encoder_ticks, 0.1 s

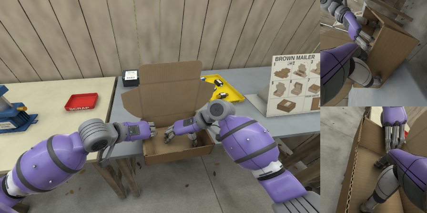R joints 73 12 -46 80 -110 82 124, 492 44 795, 0 2 -100, -17 99 2, 96, tips 16 -9 123, 21 105 124, 4 106 125, -12 107 122. L joints 23 47 -12 131 36 -52 -31, 458 199 824, 52 19 -83, -48 87 -11, 38, tips 21 -34 125, 21 -101 126, 5 -73 126, -13 -77 122. Torso joints 388. Base. Head 19 42. Camera 178 27 1274, 70 24 -67, 33 -95 0
2878,2187,1530,2960,794,2983,3460,96,16,-9,123,21,105,124,4,106,125,-12,107,122,2315,2581,1910,3538,2452,1453,1693,38,21,-34,125,21,-101,126,5,-73,126,-13,-77,122,388,0,0,2048,2264,2528

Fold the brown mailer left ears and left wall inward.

2878,2185,1524,2951,787,2983,3460,96,16,-8,123,21,106,124,3,105,126,-12,107,122,2351,2589,1891,3514,2497,1424,1690,39,21,-34,124,21,-104,125,3,-75,125,-13,-77,121,388,0,0,2048,2264,2528
